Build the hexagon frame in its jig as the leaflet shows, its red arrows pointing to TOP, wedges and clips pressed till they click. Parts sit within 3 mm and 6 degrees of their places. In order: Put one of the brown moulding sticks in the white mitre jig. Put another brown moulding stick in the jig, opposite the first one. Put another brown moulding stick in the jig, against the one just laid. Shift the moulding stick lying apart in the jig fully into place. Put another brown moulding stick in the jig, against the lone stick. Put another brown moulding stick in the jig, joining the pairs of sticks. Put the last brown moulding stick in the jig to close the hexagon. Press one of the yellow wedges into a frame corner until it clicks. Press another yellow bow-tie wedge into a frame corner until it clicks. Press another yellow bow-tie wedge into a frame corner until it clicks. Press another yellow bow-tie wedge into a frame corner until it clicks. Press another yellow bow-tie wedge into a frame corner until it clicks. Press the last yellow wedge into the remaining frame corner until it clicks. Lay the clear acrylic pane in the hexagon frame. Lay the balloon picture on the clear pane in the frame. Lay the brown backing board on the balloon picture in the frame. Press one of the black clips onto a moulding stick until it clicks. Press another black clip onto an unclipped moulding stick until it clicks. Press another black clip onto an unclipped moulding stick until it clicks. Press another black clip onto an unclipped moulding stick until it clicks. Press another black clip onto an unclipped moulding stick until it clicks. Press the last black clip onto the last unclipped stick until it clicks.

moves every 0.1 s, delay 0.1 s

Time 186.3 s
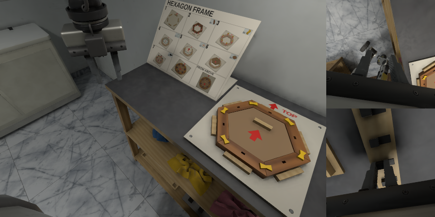C548 R622605260500600500430500429015e626528191 L470559332500600500597500526038e403512305

R500499500
R500495500
R500489500
R500481501e498504495 Le500499500
R498474505
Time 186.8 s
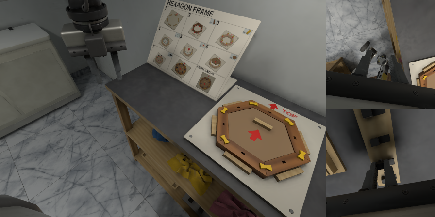C548 R622602260500600500429500429015e625528190 L470559332500600500597500526038e403512305

R495476515
R492482526
R489490539
R486496547
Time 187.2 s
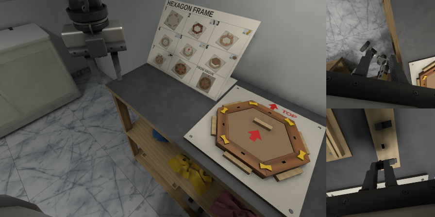C548 R620593268500600500429500429015e627529195 L470560332500600500597500526038e403512305

R484500550
R484500551
R484500551
R484500551e496497554
